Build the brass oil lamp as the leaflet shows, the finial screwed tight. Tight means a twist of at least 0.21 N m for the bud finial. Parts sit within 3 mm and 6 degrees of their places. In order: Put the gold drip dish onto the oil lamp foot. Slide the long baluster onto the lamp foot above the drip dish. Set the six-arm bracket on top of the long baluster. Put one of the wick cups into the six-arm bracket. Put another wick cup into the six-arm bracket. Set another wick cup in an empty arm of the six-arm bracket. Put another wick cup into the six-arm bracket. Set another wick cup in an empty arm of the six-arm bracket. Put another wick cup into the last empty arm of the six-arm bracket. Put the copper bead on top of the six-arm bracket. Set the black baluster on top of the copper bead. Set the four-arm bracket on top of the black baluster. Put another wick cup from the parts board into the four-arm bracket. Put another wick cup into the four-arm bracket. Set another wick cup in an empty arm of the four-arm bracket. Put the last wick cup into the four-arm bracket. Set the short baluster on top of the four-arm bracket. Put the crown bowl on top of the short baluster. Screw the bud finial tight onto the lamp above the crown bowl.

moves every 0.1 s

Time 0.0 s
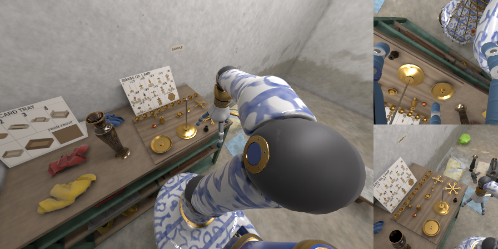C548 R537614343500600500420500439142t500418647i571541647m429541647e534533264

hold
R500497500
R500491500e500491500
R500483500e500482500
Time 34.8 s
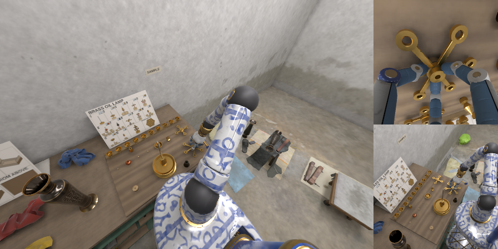C548 R516695370466594496407466488022t500479647i516509646m484508646e552566334

Rt500515494i483491491m516491491
Rt500515493i482490490m517491490
Rt500516493i481490489m518490490
Rt500517492i480489488m519490489
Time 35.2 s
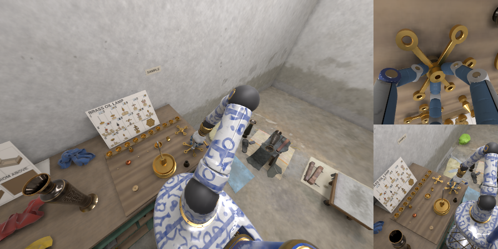C548 R516694370466594496407466488021t500480647i516509646m484508646e552565333

R500493500t500518491i479488487m520489488
R500481500t500519491i478488487m521489487
R495470497500498500500i477487485m522488486
R486462491500493500500t500520490m523487485
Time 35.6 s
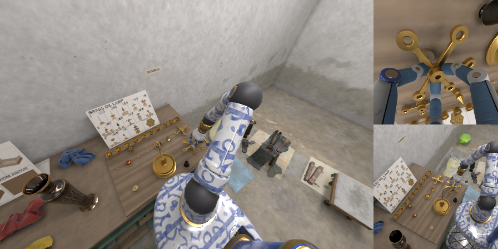C548 R514685369466594495407466486021t500480646i516509646m485508646e551560330

R479457489500489500500i476485484m524487485
R477452489500486500500t500521489i475485482m525486483
R478449492499484500500i474484482e477474476
R481447497499483500500t500522488i473484481m526485482
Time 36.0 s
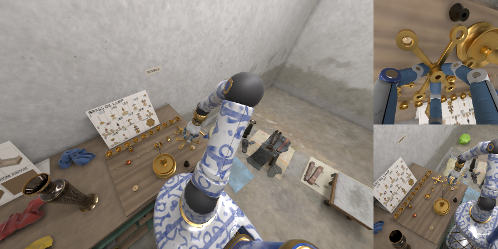C548 R505664365469594488412467467020t500480646i516509646m485508646e542547319

R483446501499483501500
R486445504499482501500
R485446503499481500500
R481448499499481500500
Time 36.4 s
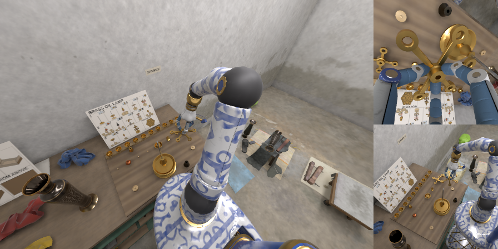C548 R499641365474594480424467444020t500481646i516509646m485509646e535540311

R476452491500481501500
R470459481500481501500
R465467473499482500500
R462473468499483500500
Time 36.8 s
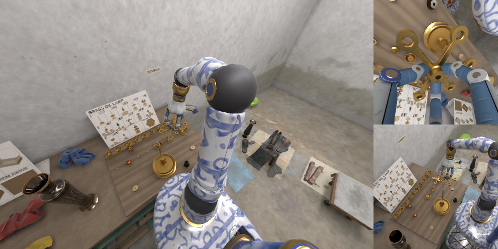C548 R485624356480594473442467426020t500481646i516509646m485509646e527535303

R461479465499484500500
R462483463499485500500
R465488466499487501500
R472493472499490501500
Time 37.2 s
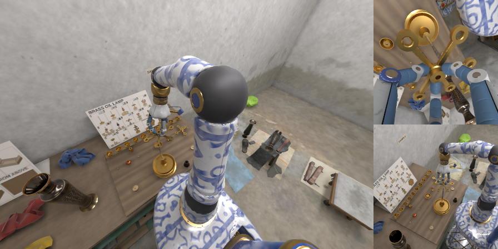C548 R472619342486594470456467416020t500481646i516509646m485509646e519532294

R482496482500494501500
R492498493
hold
R501499501499500500500
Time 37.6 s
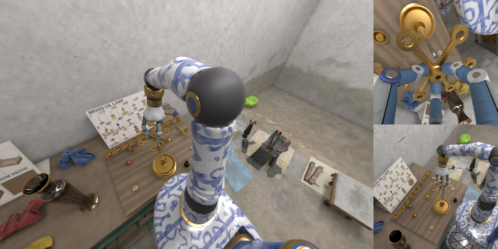C548 R467618337487594469461467414020t500481646i516509646m485509646e517532291

R500499500
hold
R502502498
R507506494499500501500
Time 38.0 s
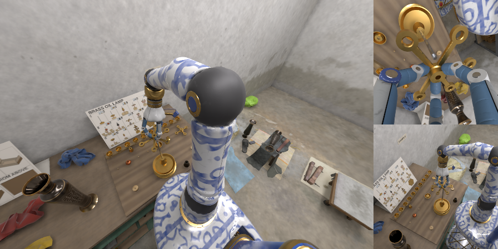C548 R468619336487594469461466414020t500481646i516509646m485509646e517532292

R507510493
R504512496
R501512500
R500511500t500521489m527486481
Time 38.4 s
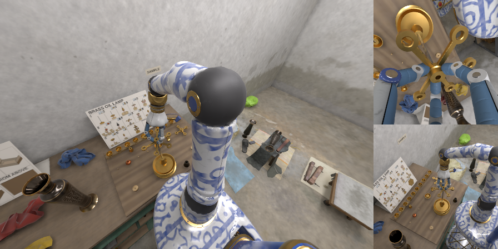C548 R469624335487594468461465415020t500481646i516509646m485509646e517532292

R500507500
R500503500
hold
hold
hold
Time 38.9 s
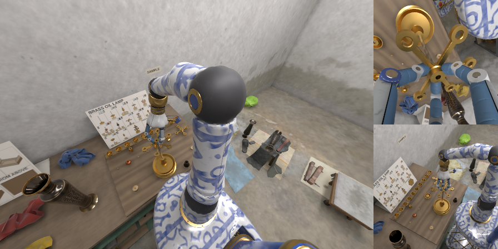C548 R469626335487594468461465415020t500481646i516509646m485509646e518532293

R500506500499500500500t500518491i476486484m523488485
R500515501498501500500t500516492i478487486m521489487
R500526501495501502500t500515494i480488488m519490489e514509531
R500534502493500504500t500514494i481489489m518491490
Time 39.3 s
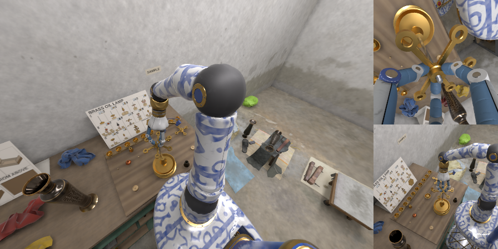C548 R469633335486592464461462416021t500480646i516509646m485509646e521534301

R501538502491500504500t500513494i482490489m517492490
R500541502491500504500i482490490m516492491
R500545501495500503500t500511495i483489490
R500546499t500510496i482489490m514490492
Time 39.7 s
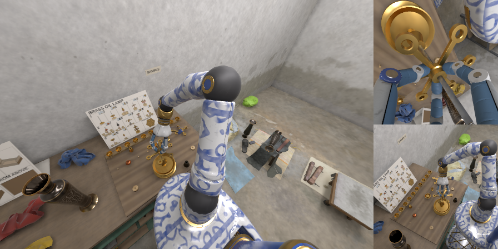C548 R469651336481586454464450421021t500482645i517511647m486511646e527544321

R500542499t500508497
R500536499t500509497
R500527499m514491492
R500517499i483489490
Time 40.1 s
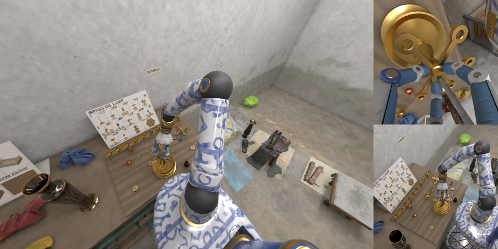C548 R469666335481586454464450421021t500482646i517510647m485510646e527552331

hold
R500502500
hold
hold
R500502499t500504499i491495496m507495497
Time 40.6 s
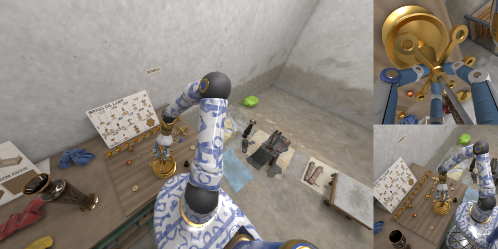C548 R469668335481587454464450421021t500482646i517510647m485510646e526553332

Rt500499500i500499500m500499500
R500502499499500500500i501500500m499500500
Rt500498500m499500499
Rt500497500i501500499m499501499
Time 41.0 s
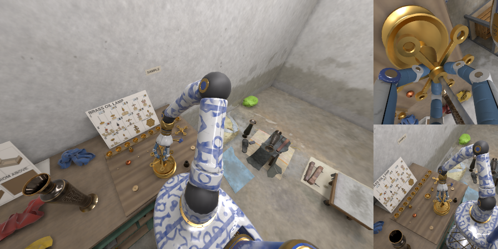C548 R469668335481587454464450421024t500482645i519512647m483511647e526553332

Rt500495501i502500499m498501500
Rt500489502i507503499m492504500
Rt500488502i506503500m491504500
Rt500492501i504502500m492503500
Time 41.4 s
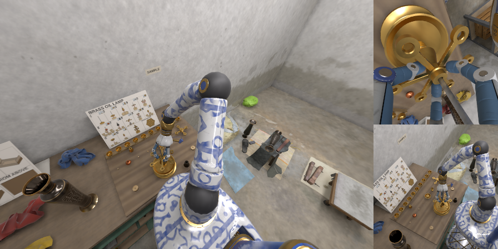C548 R469669335481587454464450421039t500472646i524514646m477514646e526554333

Rt500499500m497500500
R501492505t500502500m500499500
R504479511
R506473520501502500500
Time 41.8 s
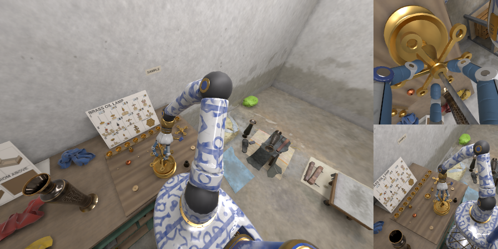C548 R470664337481587454464450421042t500471647i525515646m475514646e527552330

R505474530502505499500t500501500
R497480538503509498500t500497500i503501500m497502500
R485488542506514497500
R474496541508517495500i502501500
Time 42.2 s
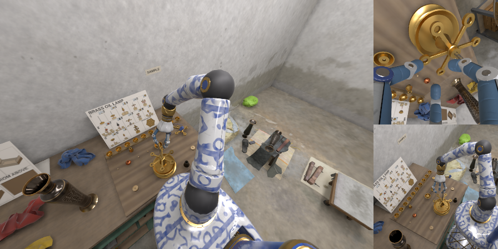C548 R468656353477590462452455424046t500469647i527515646m473515646e526550329

R466503537508520494500
R462508534508522493500
R461511531509523492500
R461514528509523492500
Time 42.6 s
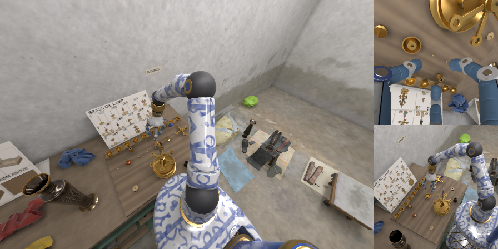C548 R455658367478595476430468437048t500468647i528516647m472516646e513553333

R461517526508522491500
R461520526507522490500
R461523527506522490500
R462525527506521491500
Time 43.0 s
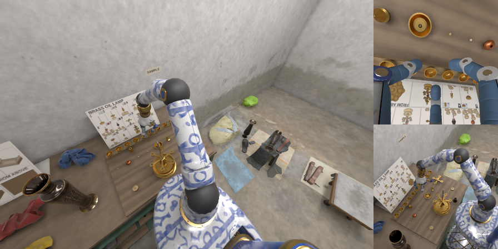C548 R436668380488599493407487465048t500468647i528516647m472516646e493562336

R463527526505520491500
R468526522504517492500
R476523517503512494500
R486515511502507497500
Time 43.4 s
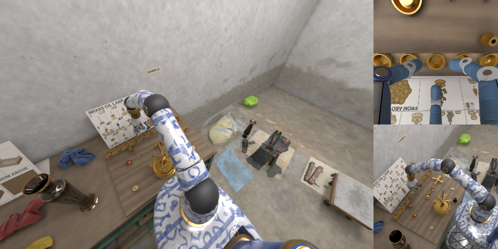C548 R423678390499600499401499488048t500468647i528516647m472516646e476579339

R494507505
hold
hold
R500510500
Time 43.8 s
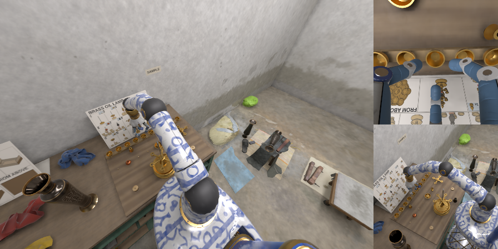C548 R422680391500600500400500490048t500468647i528516647m472516646e474582339

R500520500
R501525500
R501523499
R500519499
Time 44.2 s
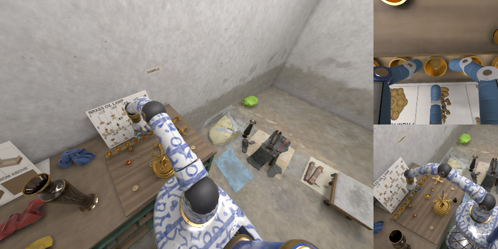C548 R422689391500600500400500490048t500468647i528516647m472516646e473587341

R500515500
R500509500
hold
hold
Rt500503500i498499500m501499500
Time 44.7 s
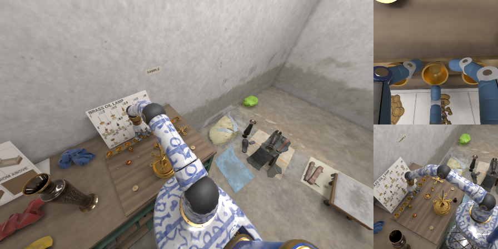C548 R422694391500600500400500490048t500468647i528516647m472516646e472590341

Rt500505500i496498500m506496500
Rt500505500i496498500m503498500
Rt500505500i496498500m503498500
Rt500504500i496498500m504498500
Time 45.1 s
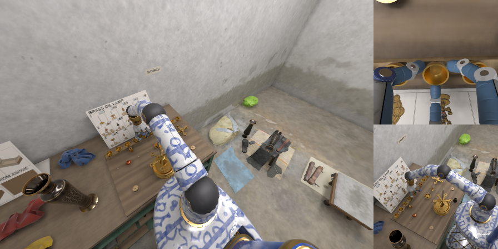C548 R422694391500600500400500490039t500473647i524514647m476514646e472590341

Rt500500499
Rt500502499i499499499m501500500
Rt500506498i494496497m504498498
Rt500510497i490494495m509495496
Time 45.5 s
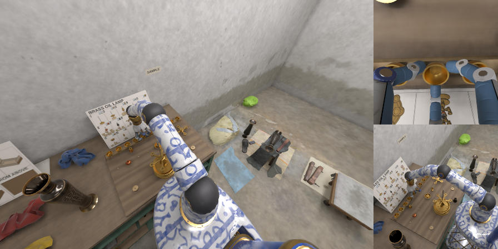C548 R422694391500600500400500490036t500474646i522513646m477513646e472590341

Rt500511497i488492495m511494495
hold
R500498500
R500493500
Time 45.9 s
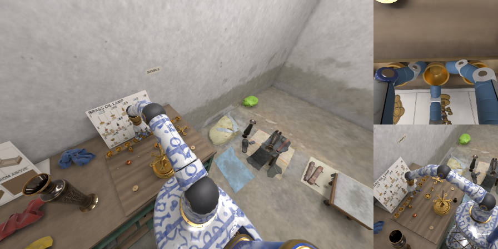C548 R422694391500600500400500490034t500476647i522513646m478512646e472589341

R500487500
R500482500
R502478498
R509473489
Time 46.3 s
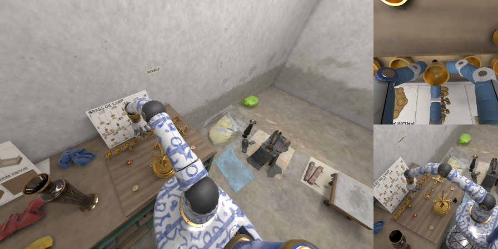C548 R422687390500600500400500490033t500476647i522513646m478513646e473584340

R516468478
R517464470500501500500
R513461466500502499500
R505460463499503499500
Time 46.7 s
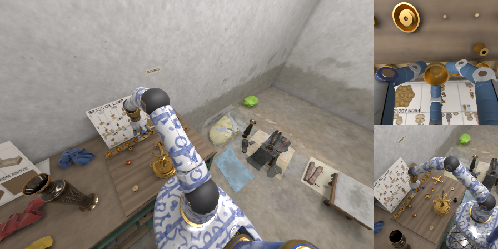C548 R428674381500600501400500491033t500476647i522513646m478513646e479565332

R499461460499504499500
R501466457499504499500
R507473455499503500500
R520482456499503500500
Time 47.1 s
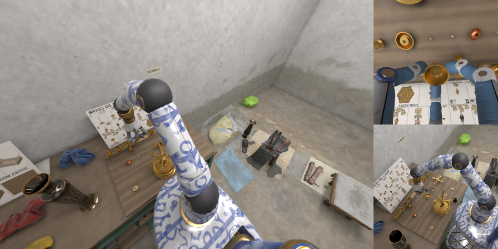C548 R429658364500600501400500497033t500476647i522513646m478513645e484550318

R532491458
R540497462
R542500466
R537503474
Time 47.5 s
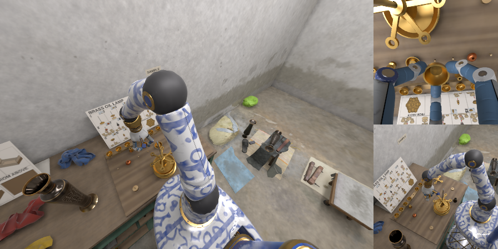C548 R443655346499600501400500499033t500476647i522513646m478513645e495539305

R528504482
R515503491
R505501497
R501500499499501499500
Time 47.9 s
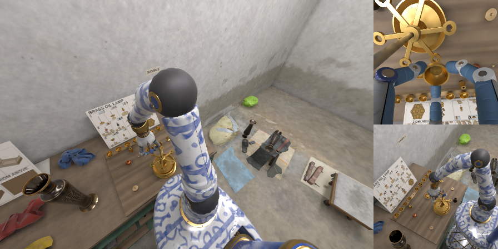C548 R453656340500600501400500499033t500476647i522513646m479513645e498537302

R500500500
hold
hold
hold
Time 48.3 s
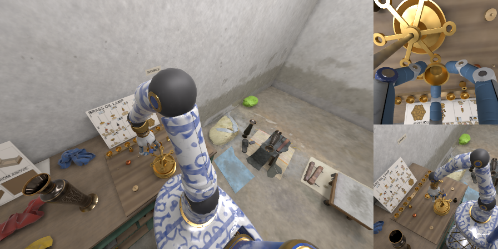C548 R453656340500600500400500499033t500476647i522513646m478513645e498537302

R501507500
R501514500
R501514500499500500500
R500512500
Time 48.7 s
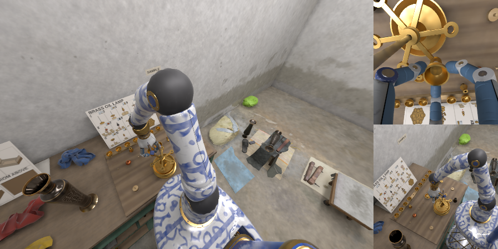C548 R454661340500600499400500499033t500476647i522513646m478513645e497538305

R501510500
R501509501
R501505501
Rt500510495i489491495m509494496
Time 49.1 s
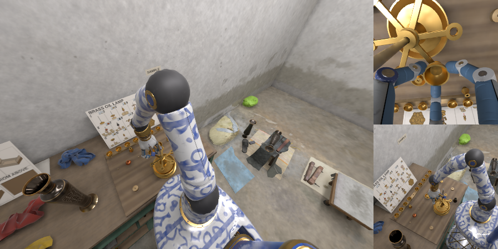C548 R454665340501600499400501499033t500476647i522513646m479513645e495540307

R500500500
hold
hold
hold
Rt500505499i495495498m505497499
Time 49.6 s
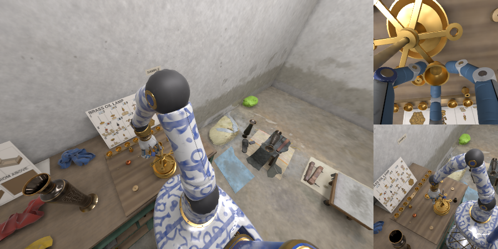C548 R454665340500600499400500499033t500476646i522513646m478512645e495540307

Rt500500501i499500500m501500500
Rt500499500i501500500m499500500
Rt500499499i501501500m499501500
Rt500498499i502501500m498501500
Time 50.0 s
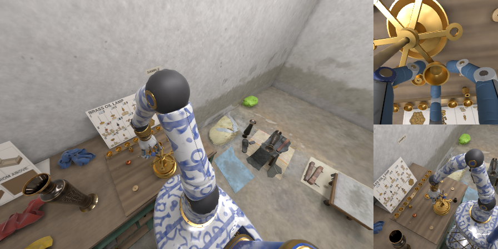C548 R454665340500600499400500499038t500473646i524514647m477513646e495540307

Rt500498500i502501500m498501500
Rt500497500i503502500m498501500
Rt500497500m498501500
Rt500497500i502501500m498501500
Rm498501500
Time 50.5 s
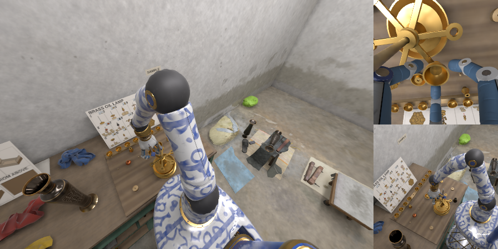C548 R454665340500600499400500499044t500470646i527516647m474515646e495540307

R500494500
R500484500
R493478503
R479476510
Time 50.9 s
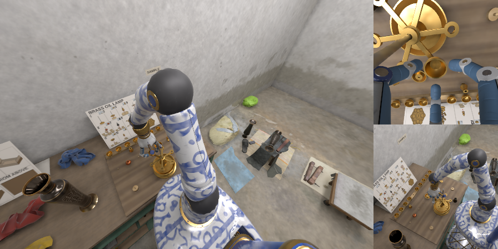C548 R453659341500600499400500500046t500469646i527516647m473516646e497538305

R467478518
R462482524
R462493530500499500500
R466507535500497501500
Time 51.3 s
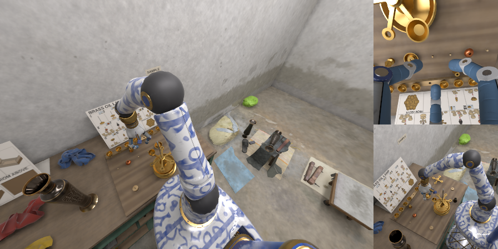C548 R437652351501600499400501499046t500469646i527516647m473516646e490543310

R470520538498494502500
R474527537497489503500
R475532536496486503500
R474533534495484503500
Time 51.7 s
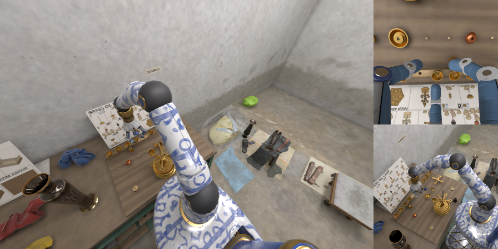C548 R425662366499600493401498484046t500469646i527516647m473516646e481559327

R473534532494483503500
R472534531495484503500
R474531527496486503500
R479526520497490502500
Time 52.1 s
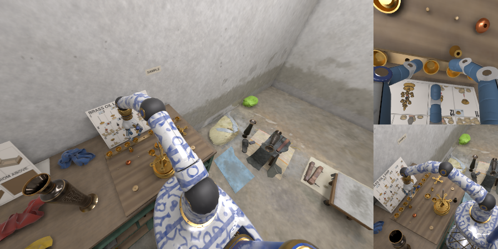C548 R413676378499599484408493462046t500469646i527516647m473516646e472584339

R487518513499494501500
hold
R499502501
hold
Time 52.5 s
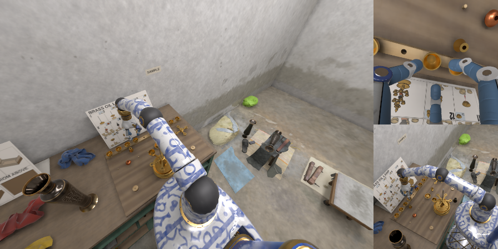C548 R410680382499598483410492457046t500469646i527516647m473516646e468595341

hold
hold
R501510500
R501520500
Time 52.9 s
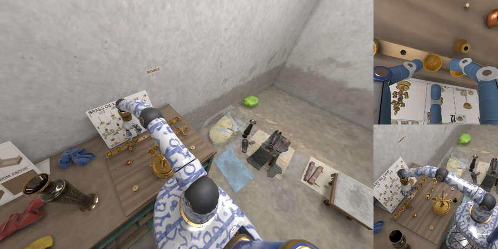C548 R410682382499599483410492457046t500469646i527516647m473516646e468595341

R500525501
R500524500
R500520500
R500514500
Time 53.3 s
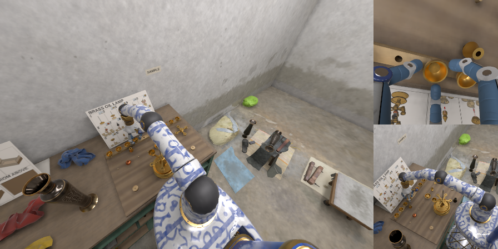C548 R410693382499599483410492457046t500469646i527516647m473516646e467602342

R500508500
R500502500
hold
Rt500502500i498499500m501499500
Rt500504500i496497500m503498500
